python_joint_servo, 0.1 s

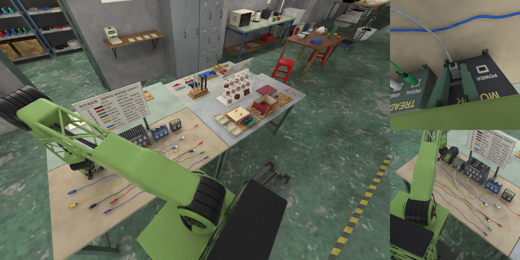R joints -16 69 103 48 -13 -17, 869 191 42, 31 -9 -95, 28 96 0, 24. Torso joints 924. Base. Camera -12 133 1062, 40 -52 -75, -79 -61 0
arm.servo_j([-0.281, 1.213, 1.806, 0.843, -0.230, -0.291])
arm.gripper.move(0.024)
torso.move(0.924)
base.move(0.000, 0.000, 0.000)

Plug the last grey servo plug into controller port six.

arm.servo_j([-0.286, 1.194, 1.840, 0.777, -0.265, -0.210])
